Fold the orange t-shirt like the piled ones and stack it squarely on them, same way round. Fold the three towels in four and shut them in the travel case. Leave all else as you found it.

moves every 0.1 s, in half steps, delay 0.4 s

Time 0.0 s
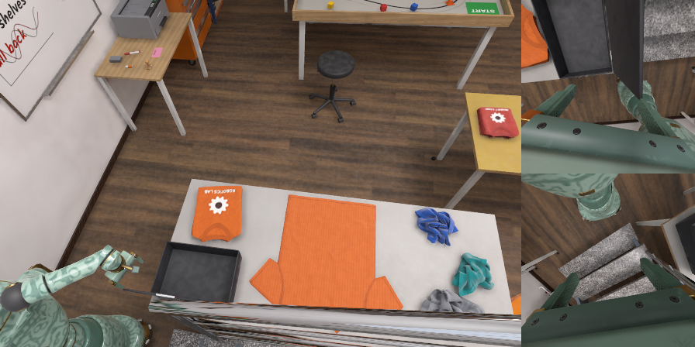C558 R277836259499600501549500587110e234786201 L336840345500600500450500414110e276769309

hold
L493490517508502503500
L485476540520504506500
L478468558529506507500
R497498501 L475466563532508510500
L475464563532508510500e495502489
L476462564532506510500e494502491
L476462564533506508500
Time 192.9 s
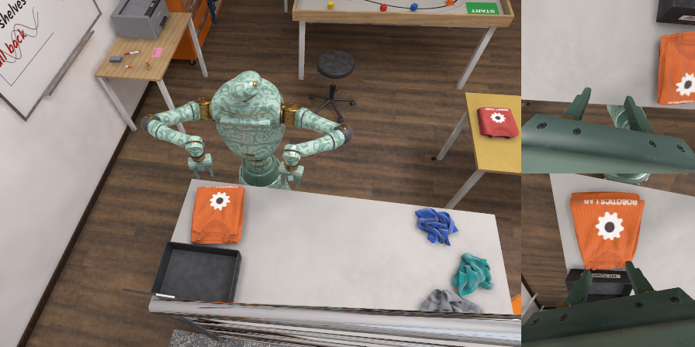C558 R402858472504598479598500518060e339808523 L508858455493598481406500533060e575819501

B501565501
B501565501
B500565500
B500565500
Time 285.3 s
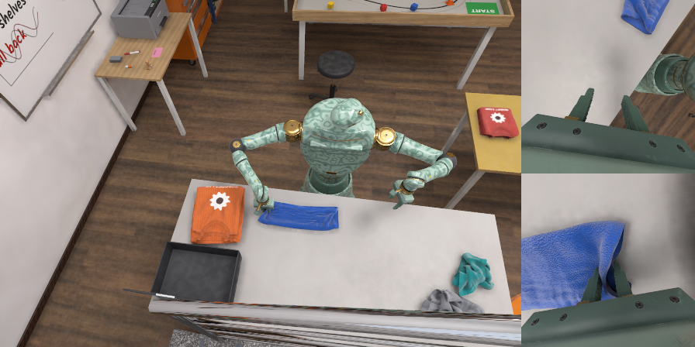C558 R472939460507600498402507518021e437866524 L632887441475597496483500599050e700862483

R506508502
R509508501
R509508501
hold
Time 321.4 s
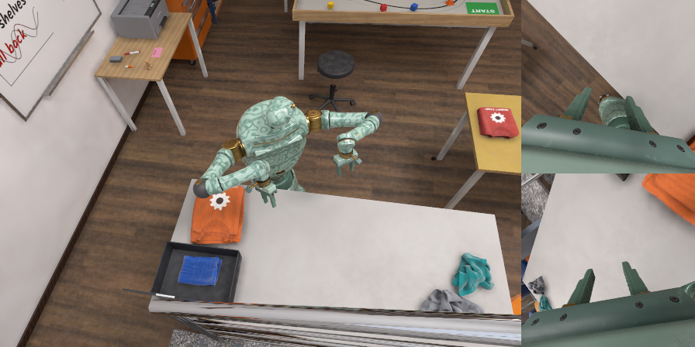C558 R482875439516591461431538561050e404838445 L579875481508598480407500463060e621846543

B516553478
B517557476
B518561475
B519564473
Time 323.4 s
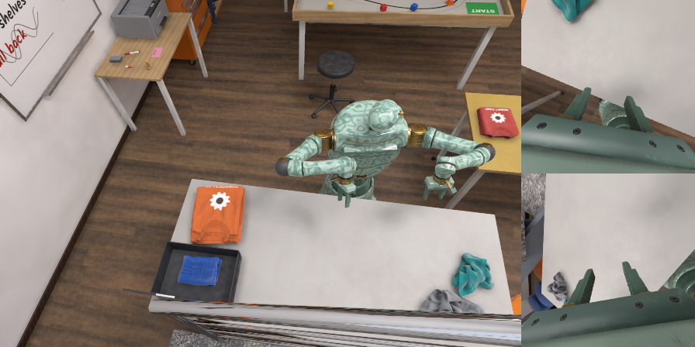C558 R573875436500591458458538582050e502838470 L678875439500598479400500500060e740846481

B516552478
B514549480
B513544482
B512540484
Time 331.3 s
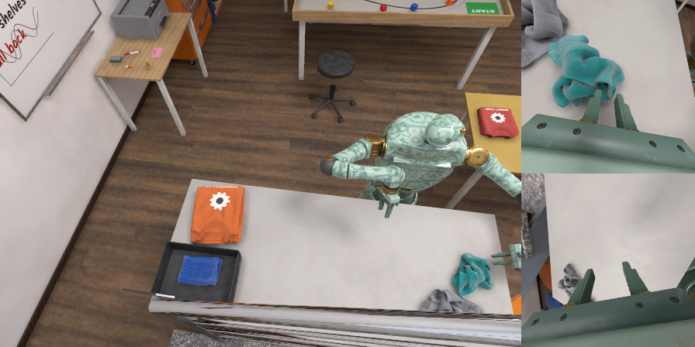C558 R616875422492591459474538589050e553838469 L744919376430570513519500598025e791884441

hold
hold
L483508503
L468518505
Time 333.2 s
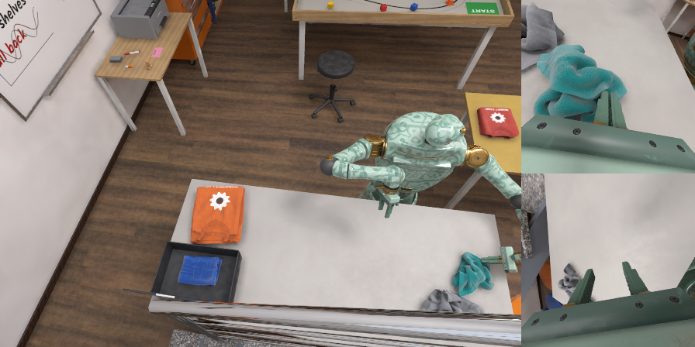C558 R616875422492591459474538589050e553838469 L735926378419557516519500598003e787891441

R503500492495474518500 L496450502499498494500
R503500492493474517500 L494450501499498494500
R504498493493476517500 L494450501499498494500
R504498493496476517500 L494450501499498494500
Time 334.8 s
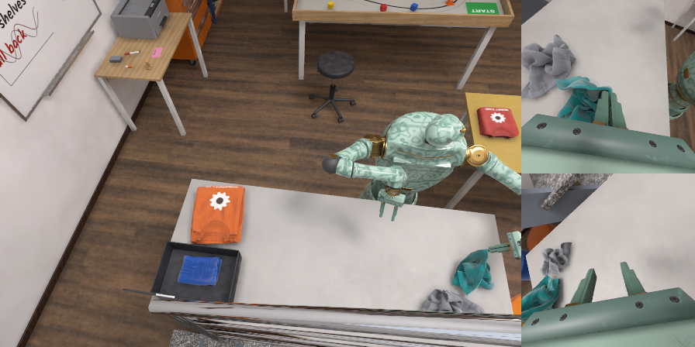C558 R618875415487579440414521546044e556833468 L728890379426567505507500600003e793877441

R503498492496476517500 L485452504498492499500
R504498491494476516500 L487452505499492497500
R504500493493474514496 L487452505501492498500
R507500497490474508500 L484452506499492497500
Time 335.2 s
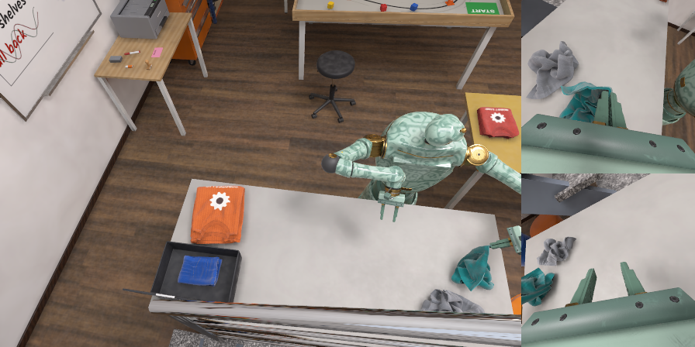C558 R619875413489574434405511528044e555833469 L726880381427569501502500600003e794873440

R509500501488472499500 L484452506499492497500
R509498501487472494500 L480454508501490498500
R509498501487470491500e465536541 L476458508500490500500
R509498501487470491500 L473462508499490502500
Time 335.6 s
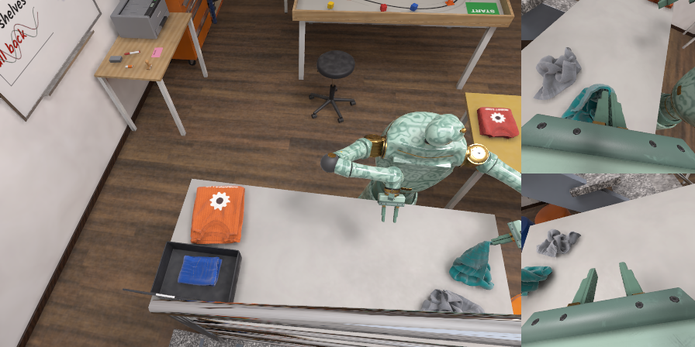C558 R620875411494570429400501510040e554833470 L723870381428570497496500600003e793869438

R511500502487470494500 L473462508499490502500
R512500501487470494500 L472462510500490500500
R512500501486470493500 L474460509500490500500
R511498502487472491500 L474460509500490500500
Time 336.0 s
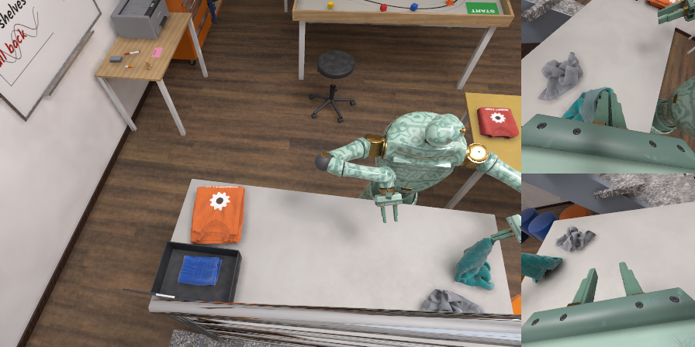C558 R622875411512563424401506488040e548840476 L718861383430571493489500599003e791865436

R511500502487470491500 L473460508499490502500
R512500501487470494500 L473462508499490502500
R511500502487470494500 L473462508500490500500
R511498502486470493500 L473460511500490500500
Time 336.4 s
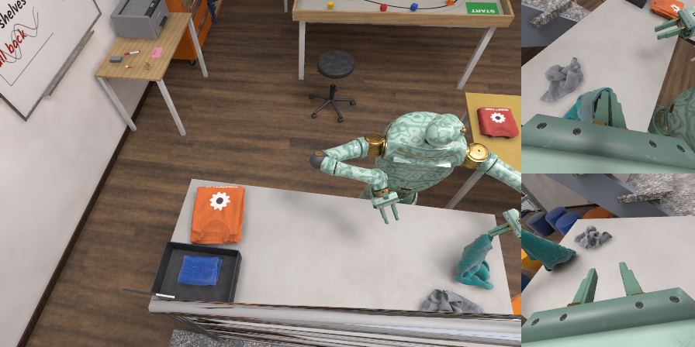C558 R624875411532555423406508467040e542847485 L712853385430571488482500598003e789861433

R511500502487470491500 L473460511500490500500
R511500502488470492500 L472460510499490502500
R512500501487470494500 L473462508499490502500
R513500502486470493500 L474462509500490500500
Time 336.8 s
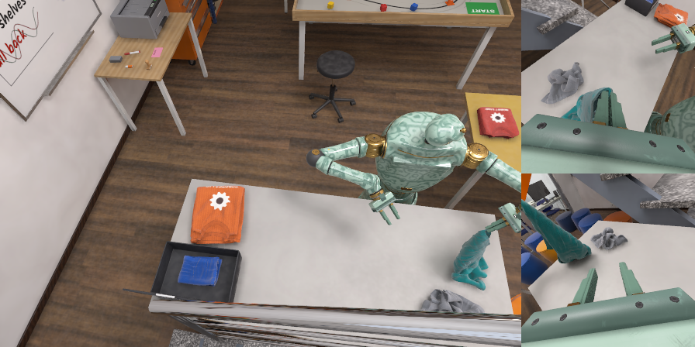C558 R627875411549547426414509449040e539853492 L707846386431571483476500597003e786856431

R512500503487470491500 L474460509500490500500
R511500502488470492500 L473460508500490500500
R512498501487470494500 L473460508499490502500
R513498502486470493500 L474462509499490502500
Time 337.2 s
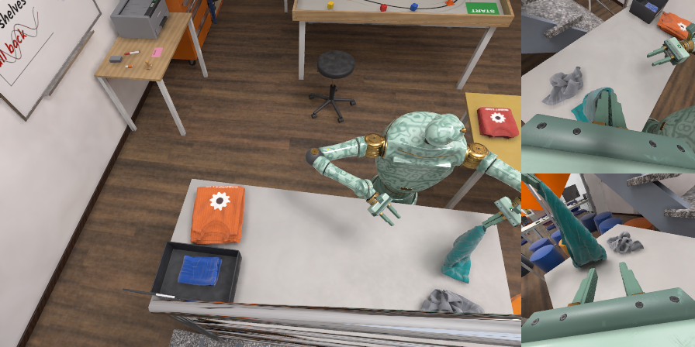C558 R629875411568536436430507429040e538856495 L701837389433570478469500595003e782851428

R512498503486472493500 L476464510499490502500
R508498503492482494500 L486476507
R503498502497492498500 L493490503500498500500
hold
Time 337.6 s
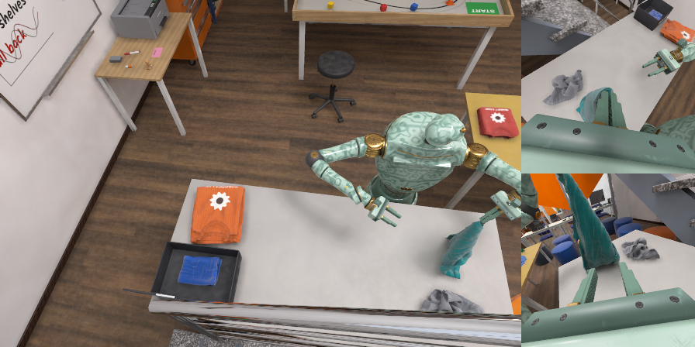C558 R631875411582526449447503415040e539860494 L695829390434571473462500593003e777844426

hold
R501498503 L501498503
hold
hold
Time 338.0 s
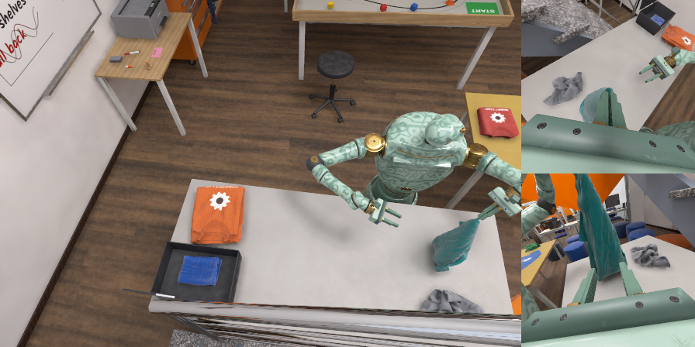C558 R632875411588521457456500410040e539866492 L692825391435570471459500591003e774839425

hold
L501498503
hold
hold
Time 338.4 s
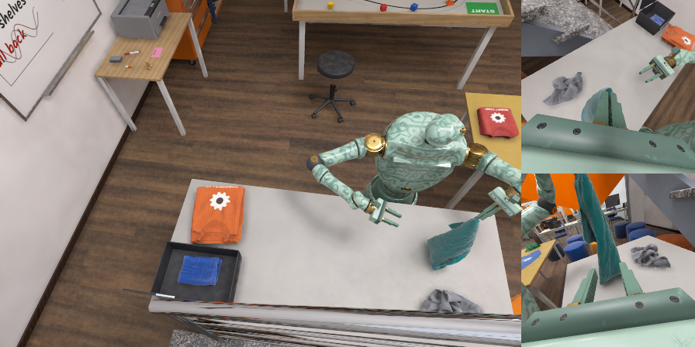C558 R632875411588521457456500410040e539866492 L692825391435570471459500591003e774839425

L502500501
R502494501 L501494503
R501482503498500499500e502496504 L501480506e502480508
R499464504e506488506 L501464506e504458515
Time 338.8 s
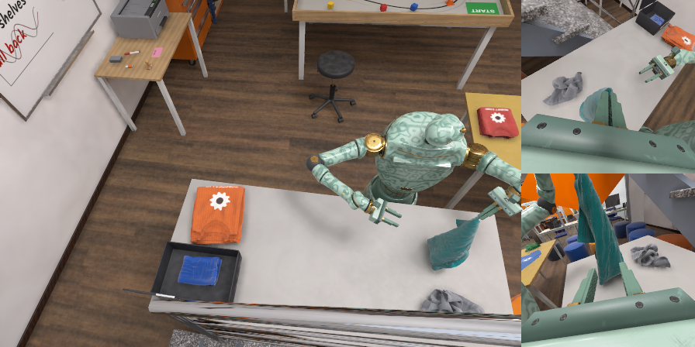C558 R632875411588521457456500410040e539866492 L692825392435570471459500591003e774839425

R499450504e508482506 L503448507e502446518
R502446504499500502500e509478504 L501446506e499444516
R500448500e511474502 L500448500e497444515
R500452500e509472504 L501452498e498448513
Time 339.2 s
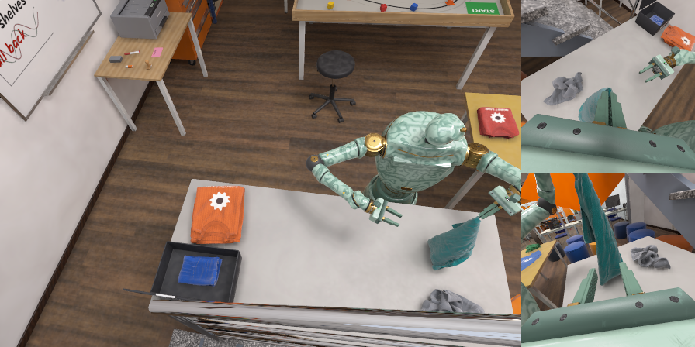C558 R632872411588520457456500410040e539865492 L692822392435570471459500591003e775838426

R500456500e509472504 L500454500e498452513
R500456500e509472504 L500456500e499454512
R500456500e511474502 L500456500e498454511
R500462500e511478502 L499462497e499458509
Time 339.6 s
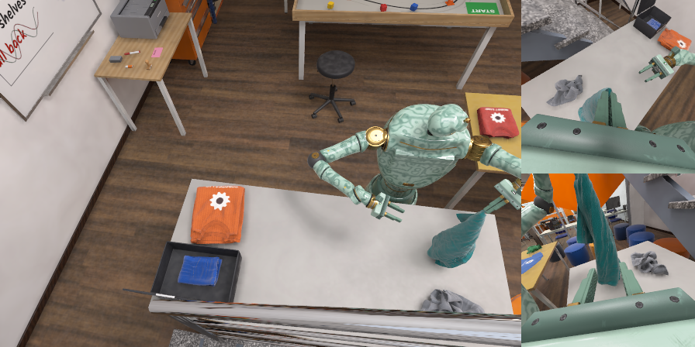C558 R632861411588521457456499410040e541861493 L693811392435571471459500591003e774826430

R499474497501500498500e511486502 L499476497e502468508
R499490497e509500501 Le502484504
Re504506501 L501500498
hold
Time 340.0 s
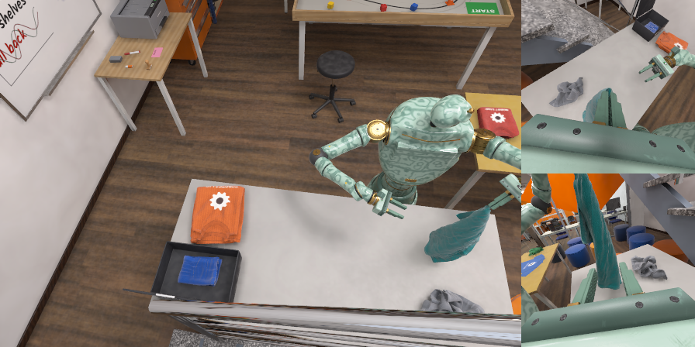C558 R632852411588521457456499410040e543855494 L693802392435571471459500591003e774816432

hold
hold
hold
R499506502502504501500 L493496496500488500500
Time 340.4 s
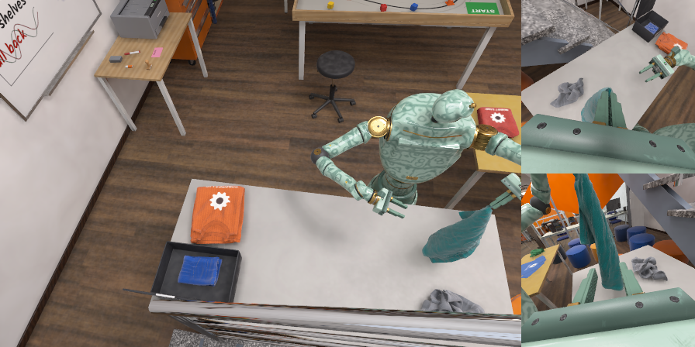C558 R632850411588520457456500410040e545854494 L692800391435571471459500591003e774812433

R498512503502508501500 L487496491499474502500
R498514506499508502500 L483494489497468501500
R498516506499508502500 L483494489497468501500
R498516503502508501500 L485496487497470501500
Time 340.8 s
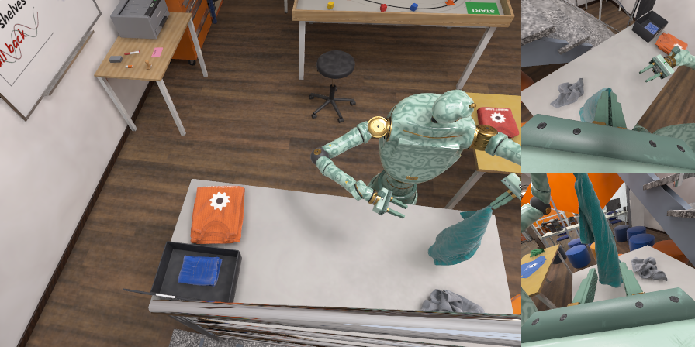C558 R632850411588520457456500410040e545854494 L692800391435570471458500591003e774812433

R498516503502508501500 L485496487498470503500
R499516504500508500500 L485494487498468503500
R499516504500508500500 L483496489497468501500
R498516503502508501500 L483496489497470501500
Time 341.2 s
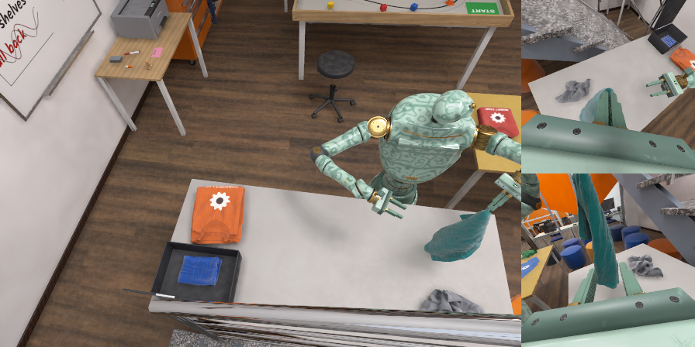C558 R632854412585522452451500413040e544853496 L689799389443570456439500580003e772809433

R497516505501508503500 L485494487497470501500
R498514503499508502500 L485496487499470502500
R498514503500508500500 L483496489499468502500
R498516506502506501500 L485496487496468502500
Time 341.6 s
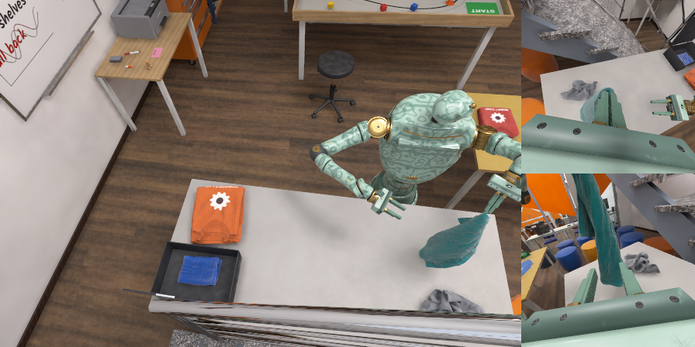C558 R632857412582522447446500416040e543853499 L685799386454569444423501564003e769804433

R497516505502506501500 L485494487497470501500
R498516503500508500500 L485496490497470501500
R499516504499508502500 L483496493497470501500
R499514504501508503500 L482496495497472501500
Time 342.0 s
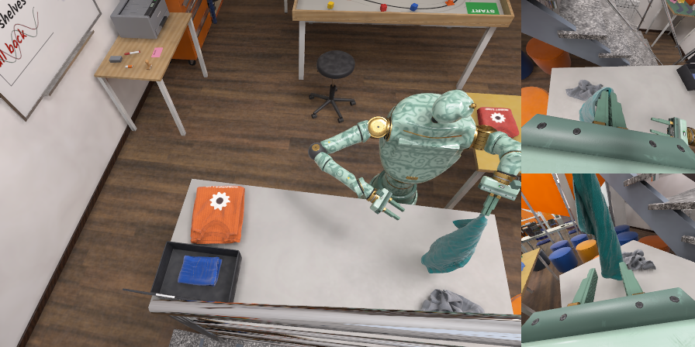C558 R631861413579523443441500419040e543852501 L682799383467568435411500545003e763799433

R498514503502508501500 L480496494498472499500
R498514503500508500500 L481498492498472499500
R497516505500508500500 L481498492497472501500
R498516503502508501500 L483496493497472501500
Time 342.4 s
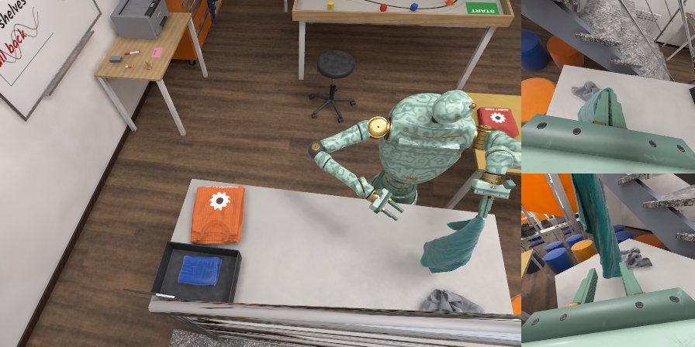C558 R631864413575524439437500422040e542851502 L678798381481566428403500525003e755792434

R499516504502508501500 L482496495497470501500
R499516504499508502500 L482496495497470501500
R498516503499508502500e502516508 L480498494498472499500
R498516503502508501500 L481498492498472499500
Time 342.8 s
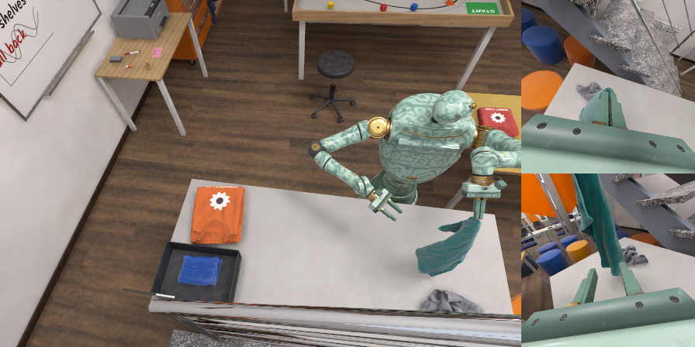C558 R630868414571524434432500426040e542852504 L674798379496566425400501505003e744787435

R498514503502508501500 L483498493497472501500
R498514503500508500500 L483496493497472501500
R498514503500508500500 L483496493498474499500
L488498497500482500500
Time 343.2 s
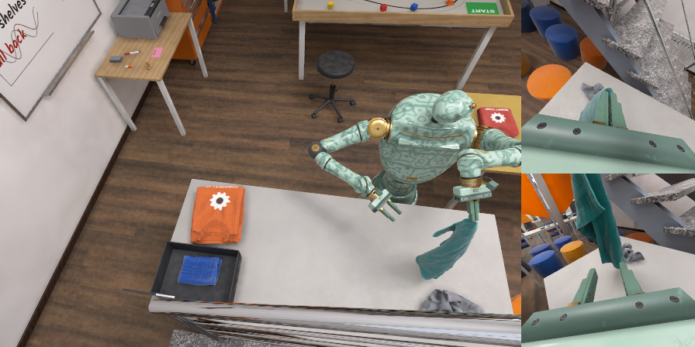C558 R630871415567525431428500430040e543856505 L670798377513565425401501484003e732783438

R501502503
hold
hold
L501498503
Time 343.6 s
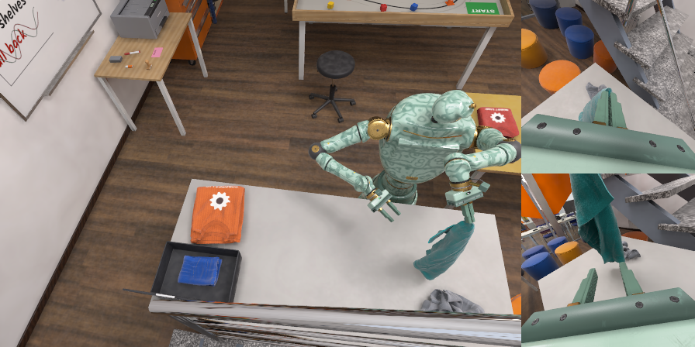C558 R629875415563526427425500434040e544861507 L666798375527565429406501465003e717782441

L499498502498500499500
R500500500
hold
hold
